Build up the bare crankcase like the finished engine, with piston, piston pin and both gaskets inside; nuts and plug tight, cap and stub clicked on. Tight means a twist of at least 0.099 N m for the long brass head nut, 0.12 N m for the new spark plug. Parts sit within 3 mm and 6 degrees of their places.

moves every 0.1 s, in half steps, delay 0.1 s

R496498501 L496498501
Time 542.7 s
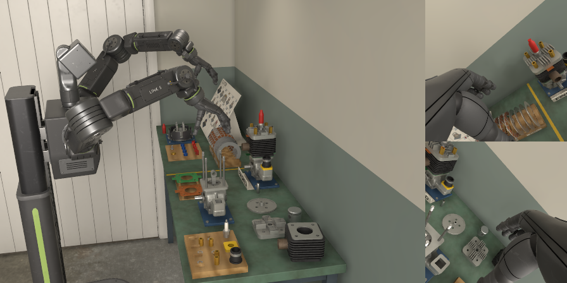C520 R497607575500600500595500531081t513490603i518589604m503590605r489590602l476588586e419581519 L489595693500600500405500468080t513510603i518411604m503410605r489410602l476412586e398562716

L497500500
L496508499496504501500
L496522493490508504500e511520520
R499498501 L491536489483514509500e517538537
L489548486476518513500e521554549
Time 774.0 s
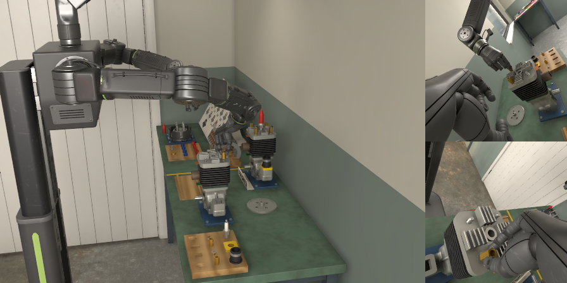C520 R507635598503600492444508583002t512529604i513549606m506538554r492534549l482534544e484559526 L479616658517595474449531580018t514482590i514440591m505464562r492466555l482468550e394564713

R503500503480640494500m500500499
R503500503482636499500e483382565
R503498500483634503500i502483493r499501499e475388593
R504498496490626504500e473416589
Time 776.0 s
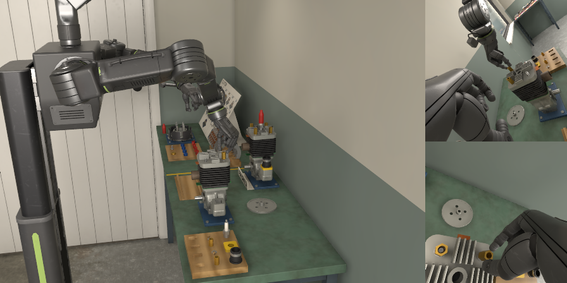C520 R508632598472596502595528490010t512523605i513553606m506538554r491535548l482535544e483547533 L479616658517595474449531580018t514482590i514440591m505464562r492466555l482468550e394565713

R499498504501364501500m500499506r500499505l501499505
R496498504501364501500t500501500m500500502e501522467
R493500504503364500500m500500502r500500504l501499503
R493500501503364500500m499500502l500500501
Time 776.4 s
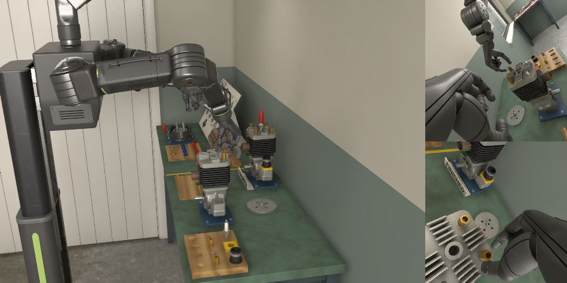C520 R508632599477595480572530563011t512522605i513556606m506537559r491534553l482533549e483550526 L479616658517595474449531580018t514482590i514440591m505464562r492466555l482468550e394565713

R493500501503362500500r500500502l500500501
R493498499504362499500
R492498497508362500500m500500502e503556503
R492502494511362503500e501556516
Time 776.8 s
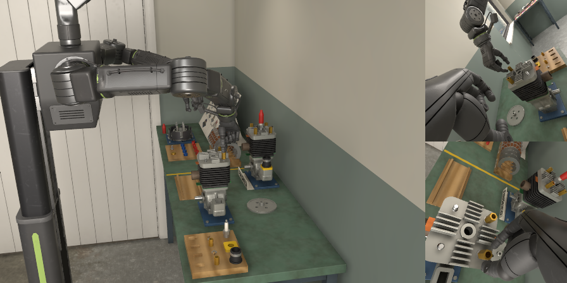C520 R508632599498596471503529596011t512523605i513556606m505536561r491534555l482533550e483559524 L479616658517595474449531580018t514482590i514440591m505464562r492466555l482468550e394565713

R492508494508362503500e503554537
R492514494506372503500t500507500i500494500e503544551
R493514496503392500500e503528554
R494510497503424500500i501493500e501508541
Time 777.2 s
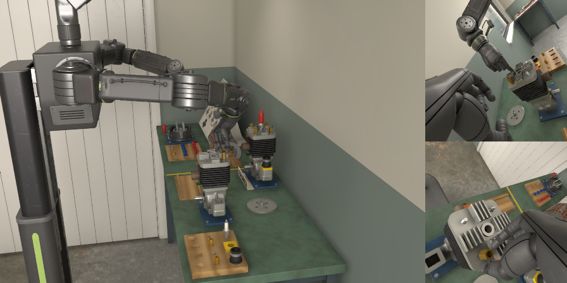C520 R507634599516597482433524570007t512525605i513554606m505536563r491534556l482533550e484567530 L479616658517595474449531580018t514482590i514440591m505464562r492466555l482468550e394565713

R496504496500458500500t501502499
Rt501509497i501492497m500500499r500500499
R499500496499496499500t502516494i502487494m500500497r500500497l500500498
Rt502520492i503482492l501500498
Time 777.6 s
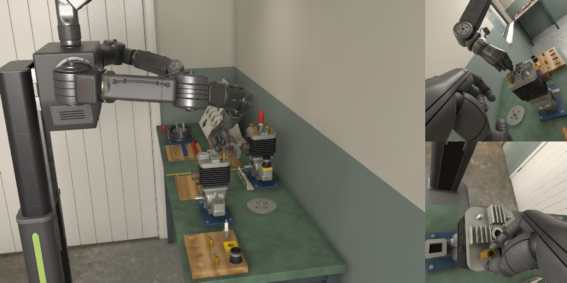C520 R507635599520597487417523551003t512528605i513550606m505536562r491534555l482533550e484566533 L479616658517595474449531580018t514482590i514440591m505464562r492466555l482468550e394565713

Ri503483493m500500497
R499498499500520500500t503518493m500500497r500500498l501500498
R500498500500564500500r500500498
R501498501500606500500m500500497r500500498l500500498e499482456
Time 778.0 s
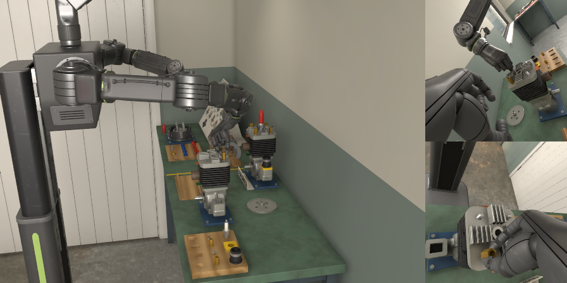C520 R507635599518597484424524560002t512529604i513549605m505537558r491534552l482533547e484566532 L479616658517595474449531580018t514482590i514440591m505464562r492466555l482468550e394565713

R503498500501630499500
R504498499501636499500m500500497r500500498l500500498
R504498499501636499500e497448472
R504498499501636499500
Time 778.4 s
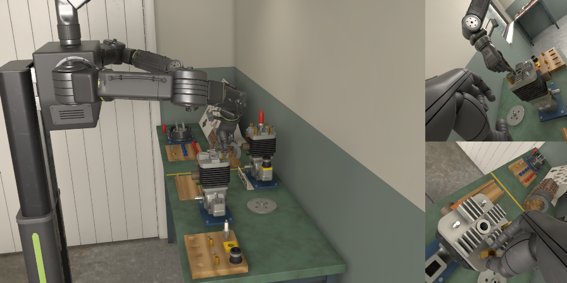C520 R508635599502597475489525596002t512529604i513549605m505537555r492534550l482533545e483560524 L479616658517595474449531580018t514482590i514440591m505464562r492466555l482468550e394565713

R504498496500636500500m500501498r500501498l500501498
R503498494501638501500e497448514
R503498494501638501500
R503498494501638499500
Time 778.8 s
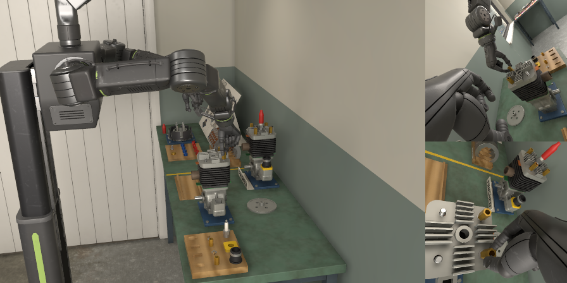C520 R508635598483597481563525574003t513529604i513549605m505538553r492534548l482534543e483550525 L479616658517595474449531580018t514482590i514440591m505464562r492466555l482468550e394565713

R501498493501638499500
R501498493500640497500r500501499l500501499
R500498494499640499500e503506551
R499498493499640499500
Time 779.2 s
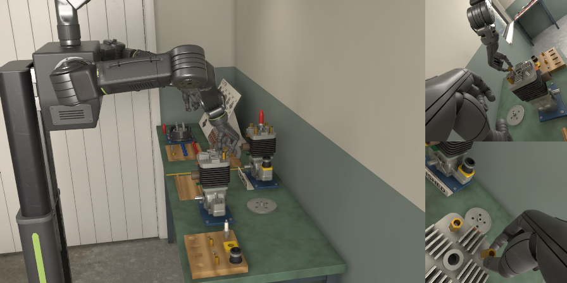C520 R508635598476597500597524504003t512528604i513549605m505538553r492535547l481535543e483550531 L479616658517595474449531580018t514482590i514440591m505464562r492466555l482468550e394565713

R499498493500638500500e500506562
R497498494500620500500t502511497i501492497
R497498494499580501500t501501500i500499500e497500540
R499494496499532501500t501499500i500501500
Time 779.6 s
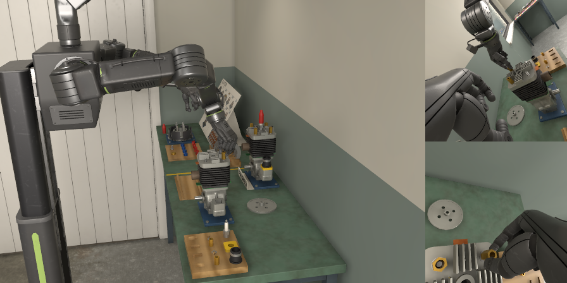C520 R508635598482597516576524440004t510527605i513549605m505538553r492535547l481535542e483551540 L479616658517595474449531580018t514482590i514440591m505464562r492466555l482468550e394565713

R499484499499488501500t502499500i500502500
R500480500500448503500t502499500i500502500
R500484500503408508500t501498500i499503500e500488458
R501492501504380510500t500496500i499504500m500500502r500500501l500500501e500492446
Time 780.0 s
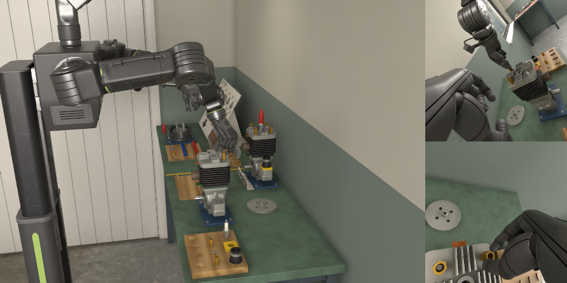C520 R508632598477597511587525458007t512525605i513551605m505538553r492535547l481535542e483548537 L479616658517595474449531580018t514482590i514440591m505464562r492466555l482468550e394565713

R500496503503366508500t500497500m500498503r500499503l501498504e500500449
R499498504501362504500i500503500m500499503r500498504l500499503
R497500506501360501500m500498504r500499505l501498505
R494500506501360501500m500500506e501522467
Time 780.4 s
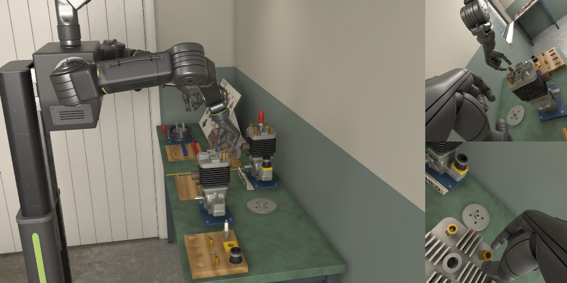C520 R508632598472596489589530534011t512522605i513555605m505536557r492534551l482534546e483549529 L479616658517595474449531580018t514482590i514440591m505464562r492466555l482468550e394565713

R493500504501360501500i500501500r500499503l501499503e501528473
R493498501501360501500r500500502e503536483
R493500501503360500500r500500502l500500501
R493498499506360500500l500500501
